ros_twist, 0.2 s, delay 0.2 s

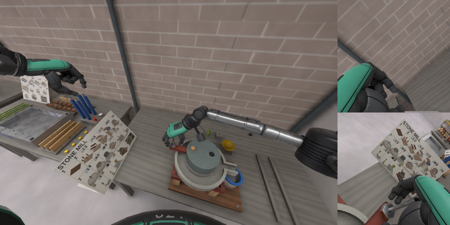R 402 -28 292, 0 -1 -100, -2 100 -1, 42, tips 15 19 125, 24 75 126, 6 75 126, -10 41 66, -22 39 60. L 448 330 579, 23 -11 -97, -88 41 -26, 13, tips 15 -27 124, 15 -68 125, 7 -43 74, -10 -40 66, -22 -39 59. Base. Head 0 42. Camera 84 0 792, 74 0 -67, 0 -100 0

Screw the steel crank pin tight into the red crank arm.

right_twist: {linear: {x: 0.001, y: 0.003, z: 0.003}, angular: {x: 0.02, y: 0.05, z: 1.70}}
right_gripper: {position: 0.042}
right_thumb: {thumb_x: 0.000, thumb_y: 0.000, thumb_z: 0.000}
right_index: {index_x: 0.000, index_y: 0.000, index_z: 0.000}
right_middle: {middle_x: 0.000, middle_y: 0.000, middle_z: 0.000}
right_ring: {ring_x: 0.000, ring_y: 0.000, ring_z: 0.000}
right_little: {little_x: 0.000, little_y: 0.000, little_z: 0.000}
left_twist: {linear: {x: 0.000, y: 0.000, z: 0.000}, angular: {x: 0.00, y: 0.00, z: 0.00}}
left_gripper: {position: 0.014}
left_thumb: {thumb_x: 0.000, thumb_y: 0.000, thumb_z: 0.000}
left_index: {index_x: 0.000, index_y: 0.000, index_z: 0.000}
left_middle: {middle_x: 0.000, middle_y: 0.000, middle_z: 0.000}
left_ring: {ring_x: 0.000, ring_y: 0.000, ring_z: 0.000}
left_little: {little_x: 0.000, little_y: 0.000, little_z: 0.000}
cmd_vel: {linear: {x: 0.000, y: 0.000}, angular: {z: 0.00}}
head: {pan: 0.00, tilt: 0.00}
